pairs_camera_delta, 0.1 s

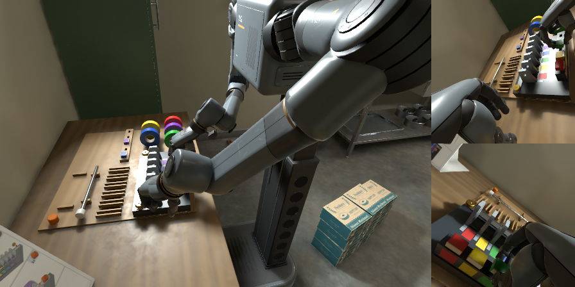R -124 63 908, -4 83 56, -99 4 -14, 17, tips 16 29 123, 25 62 125, 6 62 124, -14 43 57. L -134 167 622, -2 83 56, 81 34 -47, 32, tips 17 -22 123, 26 -71 125, 6 -72 125, -13 -41 67. Base. Camera 673, 2 -83 -56

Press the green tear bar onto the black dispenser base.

R: position x=-1 y=+1 z=+2 rotation rx=-0.2 ry=+0.0 rz=-0.3 grip=-15 thumb thumb_x=+5 thumb_y=+35 thumb_z=-15 index index_x=-2 index_y=-20 index_z=-8 middle middle_x=+0 middle_y=-18 middle_z=-9 ring ring_x=+0 ring_y=+0 ring_z=+0 | L: position x=+0 y=+0 z=+0 grip=+1 thumb thumb_x=+0 thumb_y=+1 thumb_z=+0 index index_x=+0 index_y=+0 index_z=+0 middle middle_x=+0 middle_y=+0 middle_z=+0 ring ring_x=+0 ring_y=+0 ring_z=+0 | base forward=+0 left=+0 turn_left=+0.0
